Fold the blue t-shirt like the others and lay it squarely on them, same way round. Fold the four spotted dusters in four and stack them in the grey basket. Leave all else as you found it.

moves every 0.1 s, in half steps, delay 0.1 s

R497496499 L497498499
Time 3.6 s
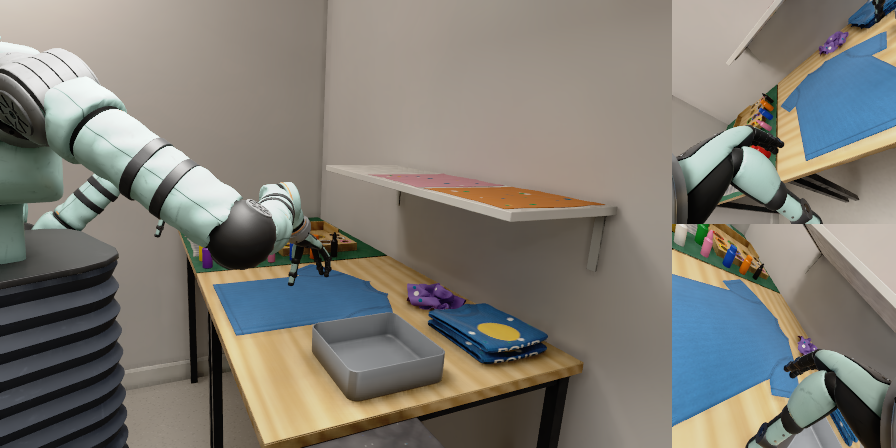C513 R487583484500600500566500575080t513490603i518589604m503590605e469537392 L401570525500600500434500425081t513510603i518411604m503411605e332570482

Le487500530
Le467498574
L496496502e459490604
Le460478615
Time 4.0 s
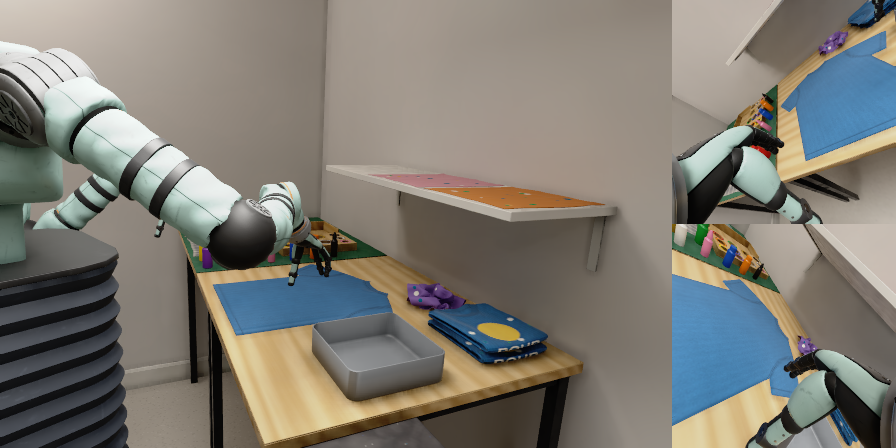C513 R487583484500600500566500575080t513490603i518589604m503590605e469537392 L401570525500600501434500425081t513510603i518411604m503411605e326569496

Le463464618
Le470450619
Le477436620
L499498498e484420617
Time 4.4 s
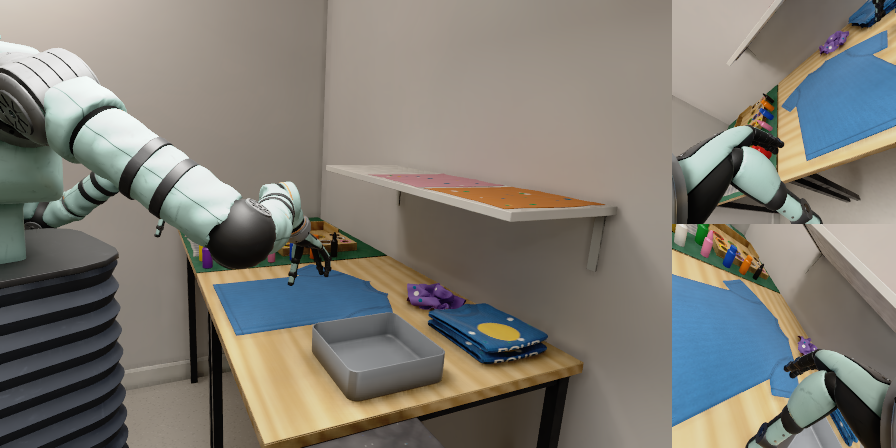C513 R487583484500600500566500575080t513490603i518589604m503590605e469537392 L401570525500600501434501425081t513510603i518411604m503411605e320559521

Le493406611
Le502396602
L496494502e507406580
R498492496 L495486504499500498500e504442542
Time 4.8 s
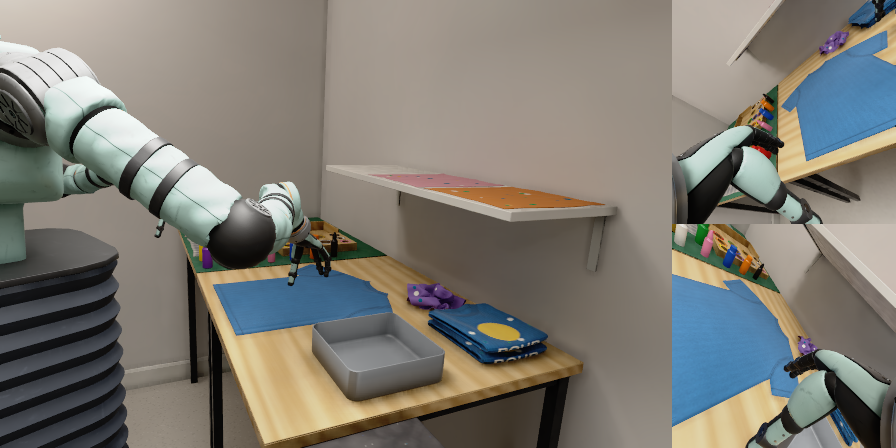C513 R487583484500600500566500575080t513490603i518589604m503590605e469537392 L401570525500600501434501425081t513510603i518411604m503411605e320539542

R499488492502500499500 L494472505501500497500
R498482486503500497500 L493454510503500497500
R498476481503500497500 L491440515506500495500
R499472478505500496500 L491428519507500492500
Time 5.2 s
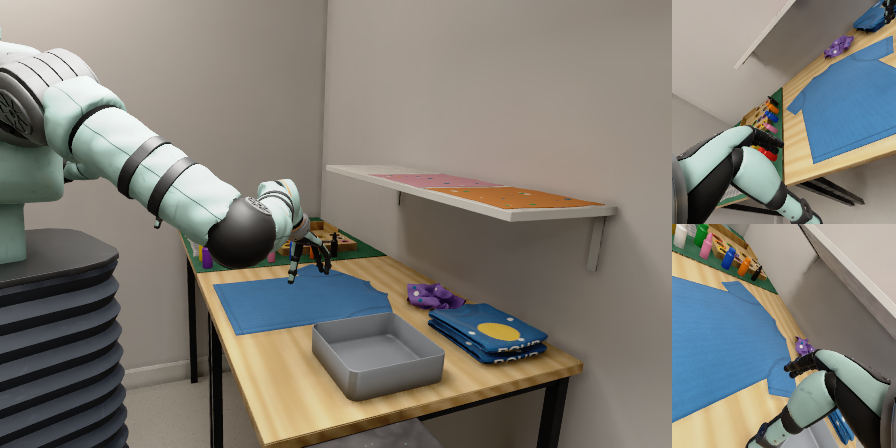C513 R487580481502600501566498575080t513490603i518589604m503590605e469535388 L400561528503600504434505425081t513510603i518411604m503411605e320533546

R501470478505500496500 L490422522507500492500
R500470476503500497500 L490420522508500494500
R500470476503500497500 L490420522510500493500
R500470476505500496500 L490420522509500491500
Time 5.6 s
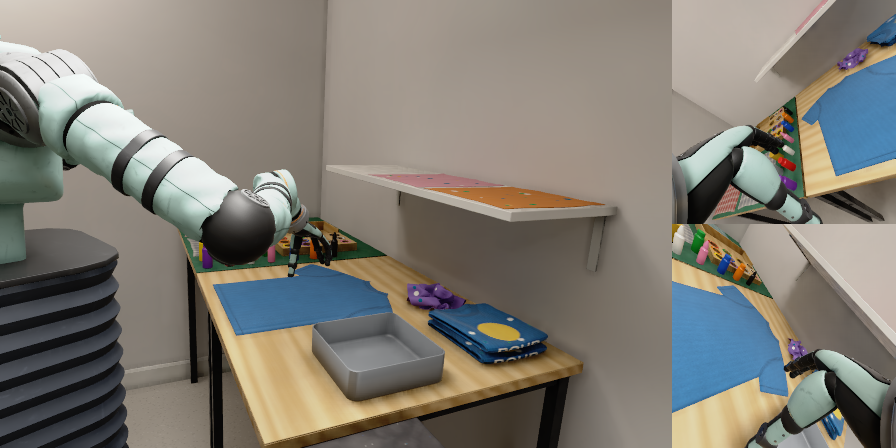C513 R487574476505600504566494575080t513490603i518589604m503590605e470532382 L399544533509599510435513426081t513510603i518411604m503411605e319523551

R500470476505500498500 L490420522507500492500
R498468477505500498500 L488420523508500494500
R497470475505500496500 L488420523510500493500
R500470476503500497500 L490422522509500491500
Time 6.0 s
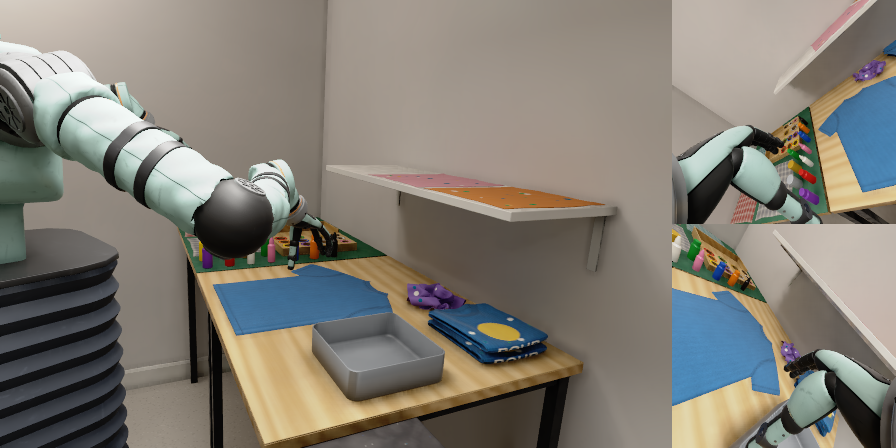C513 R488568471507599509566489574080t513490603i518589604m503590605e470528375 L397527538514598516435522427081t513510603i518411604m503411605e316512554

R500470476503500497500 L490422522507500492500
R500470476505500496500 L488420523508500494500
R500470476505500496500 L490422522508500494500
R499474478503500497500 L491432519507500492500e492470501
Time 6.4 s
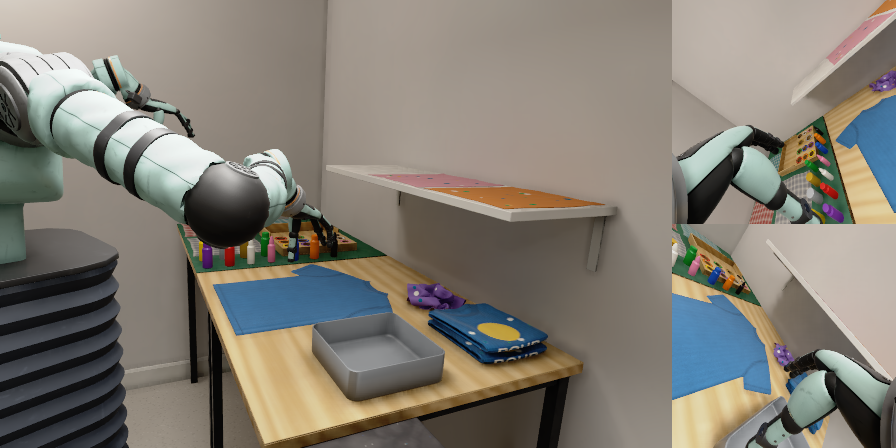C513 R488562466510599512565485574080t513490603i518589604m503590605e470522369 L395510544520596522437529428081t513510603i518411604m503411605e313501556

R499478483503500497500 L491444515506500493500e494482501
R500484489 L493462510505500496500
R499490494 L496476506
L496490502502500499500
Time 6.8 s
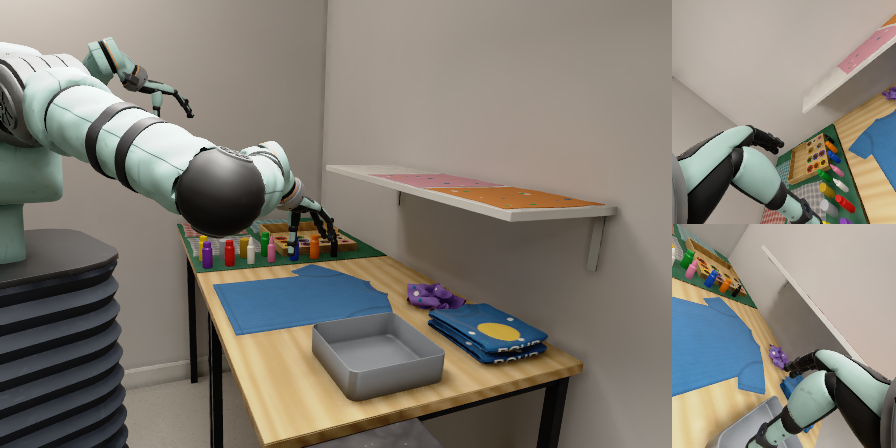C513 R488559464512598513565483574080t513490603i518589604m503590605e469519366 L394501546523594525438534430081t513510603i518411604m503411605e312497556

L497496499
R497496499
hold
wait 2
R497494499 L497496497
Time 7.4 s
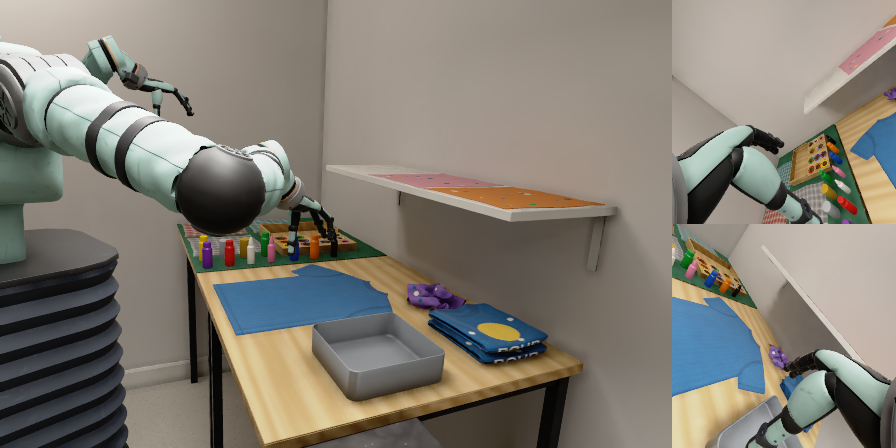C513 R488558464512599513565483574080t513490603i518589604m503590605e469519366 L394501546523594525438534430081t513510603i518411604m503411605e312497556

L495496498
hold
hold
hold
B504502494
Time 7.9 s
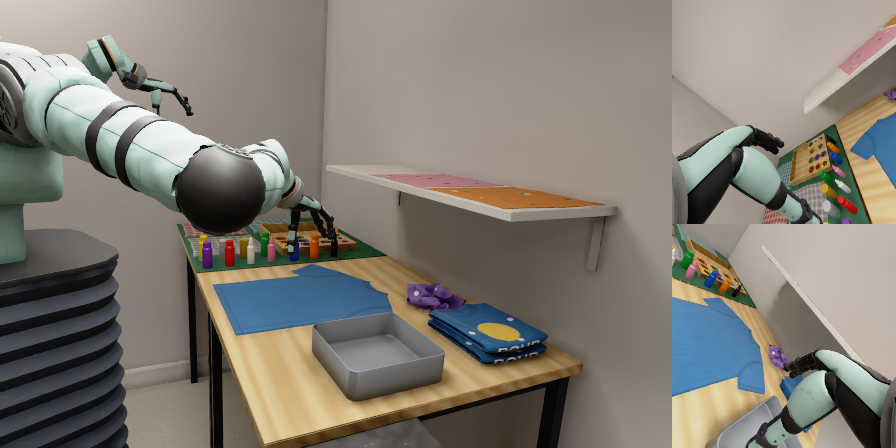C513 R488558464512598513565483574080t513490603i518589604m503590605e469519366 L394501546523594525438534430081t513510603i518411604m503411605e311497556

B514507481
R499498503 B526513466
B536518453
B543521442
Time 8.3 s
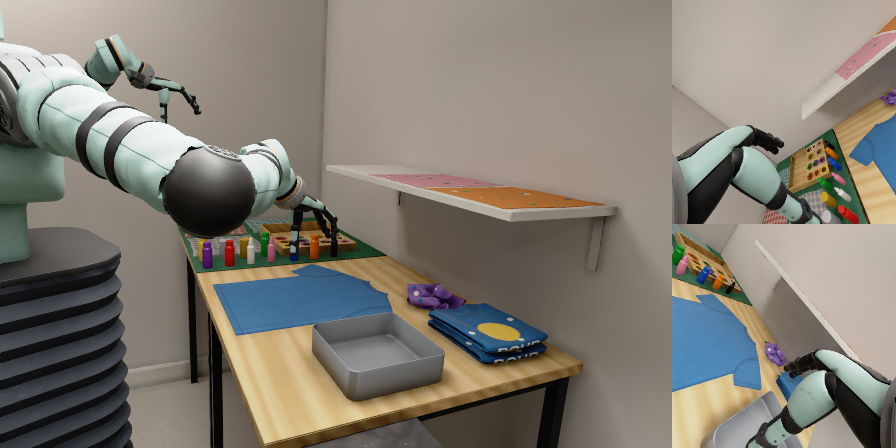C513 R492558460513598513570482569080t513490603i518589604m503590605e466519367 L404500549525594524433535435081t513510603i518411604m503411605e326497571

B549523434
L503498501 B552524431
B552524431
B549522435
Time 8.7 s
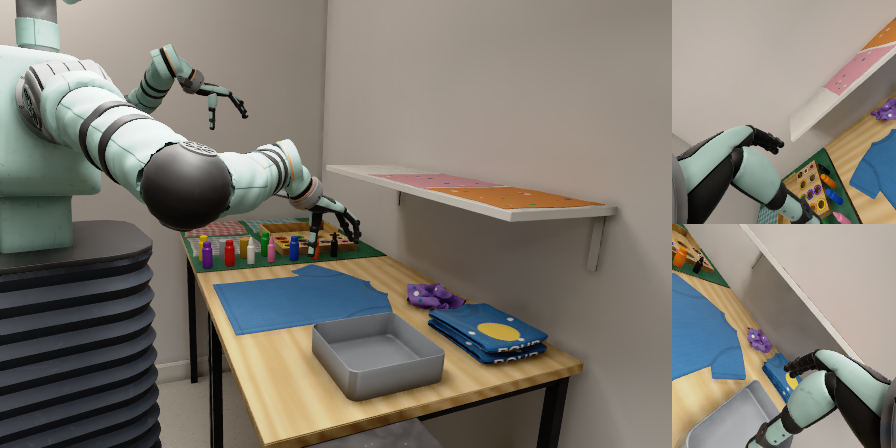C513 R503558458515599509583483553080t513490603i518589604m503590605e457519369 L435501563529594518421534449081t513510603i518411604m503411605e364497597

B543520443
B534517454
B524512467
B513506482
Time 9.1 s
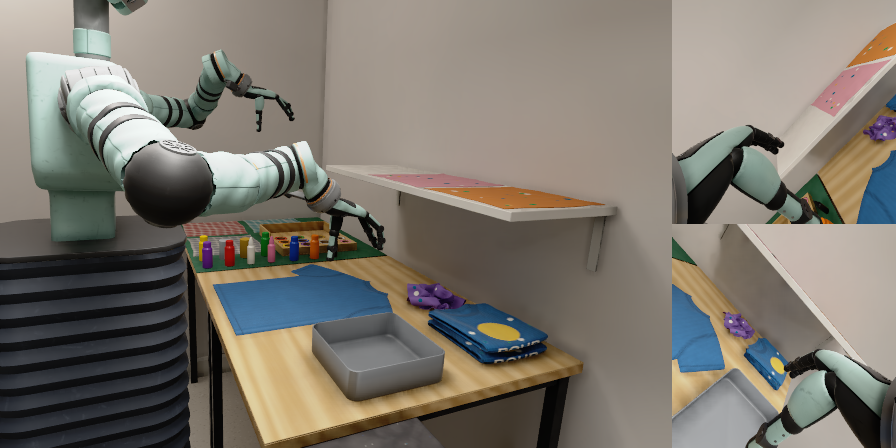C513 R512558452516599506591483538080t513490603i518589604m503590605e451518370 L463501567531594512413534464081t513510603i518411604m503411605e392497611

hold
hold
hold
hold
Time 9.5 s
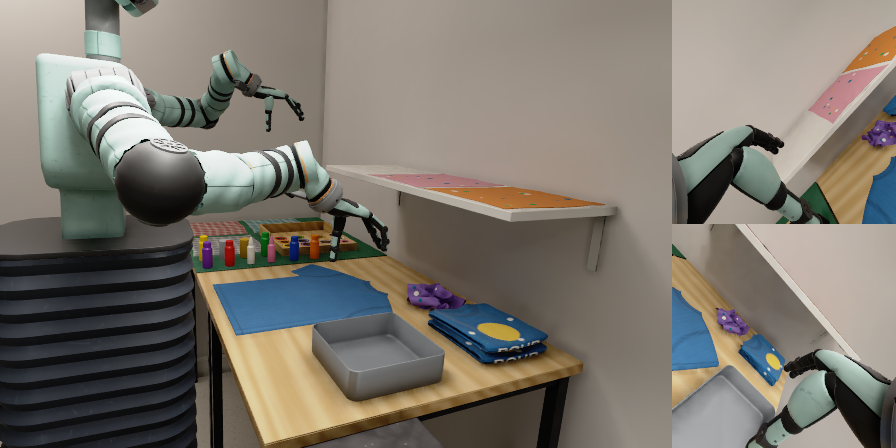C513 R511558450516598507591482537080t513490603i518589604m503590605e451518371 L463500565532594513413535465081t513510603i518411604m503411605e394497612

hold
hold
hold
hold
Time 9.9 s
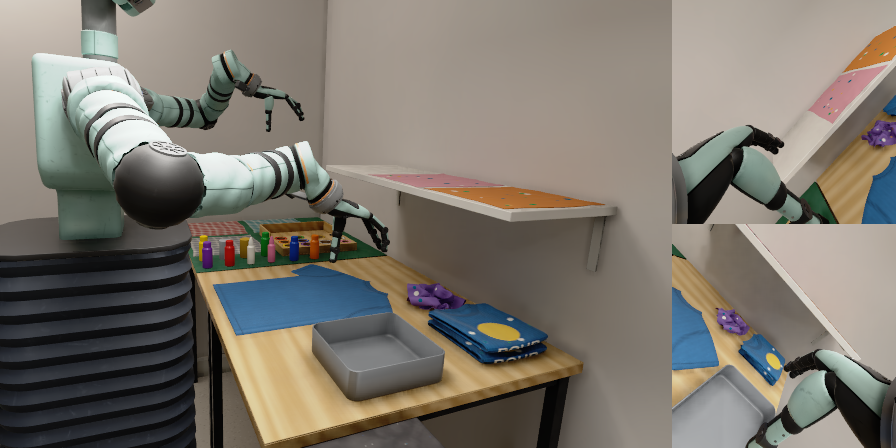C513 R512558451516599506591483537080t513490603i518589604m503590605e451519371 L464501566532594512413534464081t513510603i518411604m503411605e394497611

hold
hold
R492498506500498500500t500505501i500495501m500494500 L499502503500502500500t500495501i500505501m500506500
R485498516498494501500t500511501i500489501m500489500 L503508507499504503500t500489501i500511501m500511500
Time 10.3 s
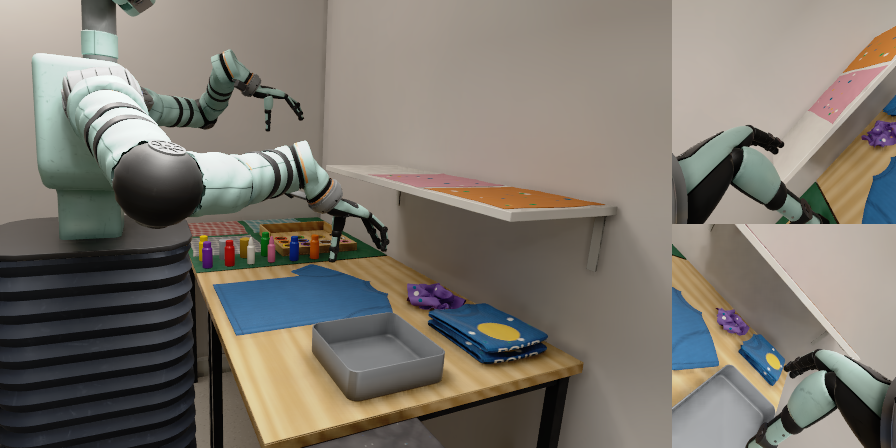C513 R511558450516598506591483538080t513490603i518589604m503589605e451519371 L464501566532594513413534465081t513510603i518411604m503411605e394498612

R471496528498488501500t500511501i500488501m500488500 L505514511499508503500t500489501i500512501m500512500
R457496541499484503500t500512500i500489500m500488500 L505520515499512503500t500488500i500511500m500512500
R444496551497480503500t500511500i500489500m500488500 L506526519500514504500t500489500i500511500m500512500
R438498557497476503500t500511500i500490500m500489500 L509532520500516504500t500489500i500510500m500511500
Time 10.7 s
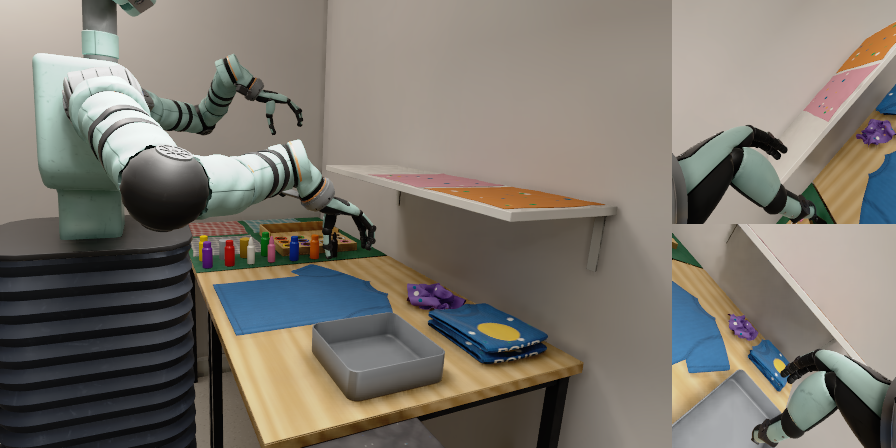C513 R502558459514599506586485549054t513505605i518572606m503573605e454521374 L466506569530595509409531472054t513495605i518428606m504427605e391505612

R439498560497474503500t500508500i500496500m500497500 L509534520500518504500t500492500i500504500m500503500
R439496560497474503500t500501500m500499500 L509532520500518504500t500499500m500501500
R439496560497476503500t500501500i500498500m500499500 L512532521499516507500t500501500i500501500m500501500e486542493
R439498560497476503500t501513498i500489498m500494499 L511534519499516507500t501489498i500510498m500506499
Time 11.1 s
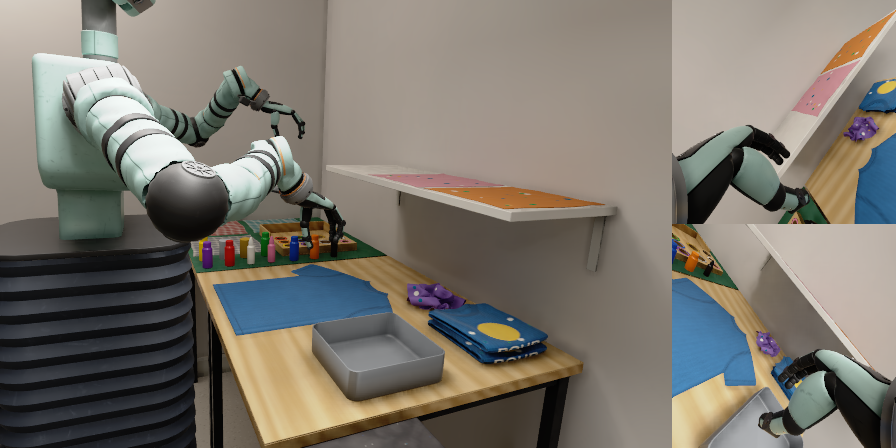C513 R491558471511599506577488563044t513511605i518568606m503568605e459527381 L468513573527596506405528483044t513489605i518432606m504432605e386514611

R442498561498474505500t500501500i500498500m500498500 L511534519500518504500t500499500i500502500m500502500
R442498561500474504500t500499500m500499500 L511534519500518504500t500492499i500505499m500503499
R440498562499476503500 L509532520500516504500t499503500i500497500m500499500
R440498562497476503500 L509532520501516506500
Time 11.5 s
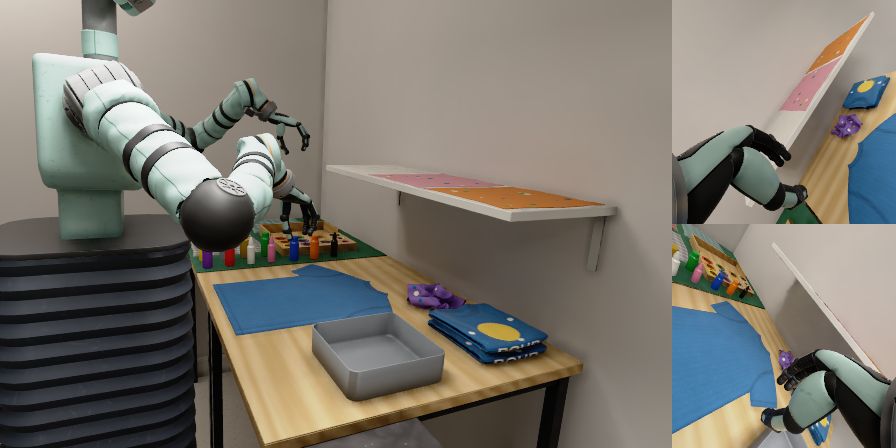C513 R478558485507600506564491576038t513515604i518564606m503565605e465533393 L471521577523597502403523496034t513483604i518438605m504436605e383521610

R442496561497476503500 L511534519499518507500i500497501
R442496561497476503500 L513534518498518505500
R442498561497474503500 L513534518500518504500
R442500561499476503500 L510534517502518505500
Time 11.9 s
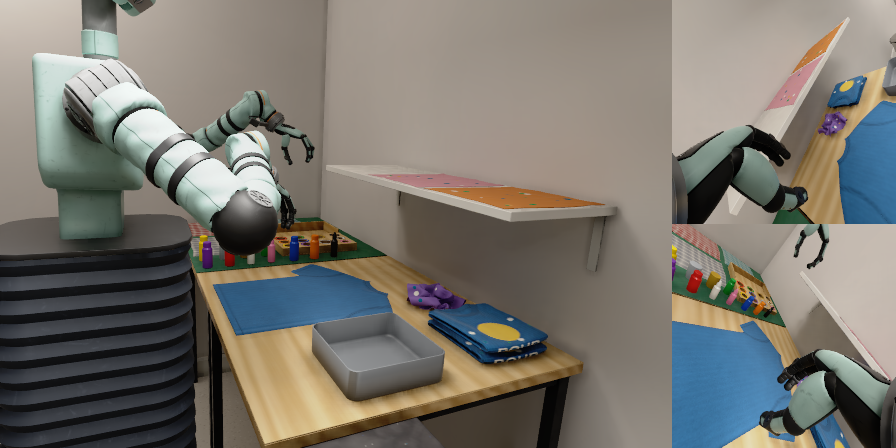C513 R465558499504600504549494587039t513513604i518565606m503565605e470537409 L474529582518598498402518509039t513486604i518435606m504435605e382525608

R442500561499478503500 L510534517502518505500e508518490
R442502561499478503500 L512532517502518505500e513518490
R443504563498476501500 L512534517503518507500e514512492
R445504562498476501500 L512534517503518507500e514510492
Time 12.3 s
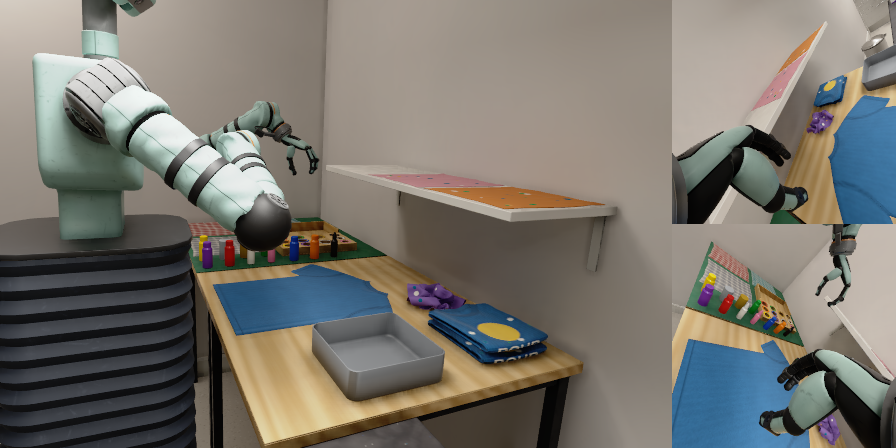C513 R453560513502600503533496594039t513513604i518565606m503565605e472540427 L476538586513599497404513523039t513486604i518435606m504435605e384529606

R445504562500478500500 L512532517502518505500
R445506564500478500500 L511534515502518505500
R447508563499478503500 L511534515503518507500
R447510563499478503500 L511534515503518507500
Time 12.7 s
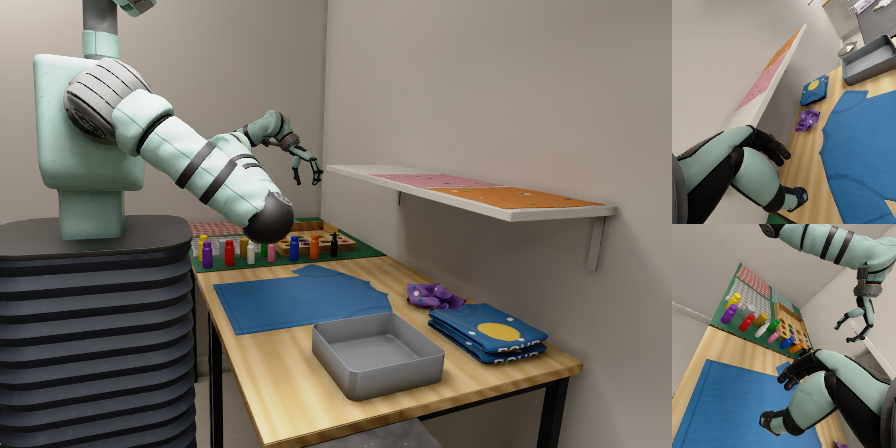C513 R440562530501600501514499599039t513513604i518565606m503565605e470541444 L480547591507600498408507539039t512486604i518435606m504435605e388530605

R447510563500478500500 L511534515502518505500
R451510562500478500500 L511534515504518505500
R455510555500480500500 L510530513504516505500
R462508548501484502500e473502547 L509524511502514505500
